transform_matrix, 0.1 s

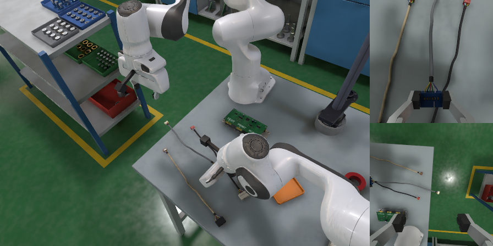R 471 -465 269, 14 5 -99, 13 -99 -3, 80. L 443 -170 70, 1 -48 -88, -100 -3 0, 31. Camera 784 178 912, -36 -52 -77, -72 69 -13
right matrix: 0.981 0.133 0.141 0.471 0.128 -0.991 0.046 -0.465 0.146 -0.027 -0.989 0.269; gripper: 0.080
left matrix: 0.031 -0.999 0.014 0.443 -0.877 -0.034 -0.479 -0.170 0.479 0.002 -0.878 0.070; gripper: 0.031

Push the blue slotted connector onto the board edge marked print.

right matrix: 0.981 0.133 0.142 0.471 0.128 -0.991 0.046 -0.465 0.147 -0.027 -0.989 0.269
left matrix: 0.217 -0.969 0.117 0.421 -0.850 -0.246 -0.465 -0.188 0.480 0.002 -0.877 0.069; gripper: 0.000
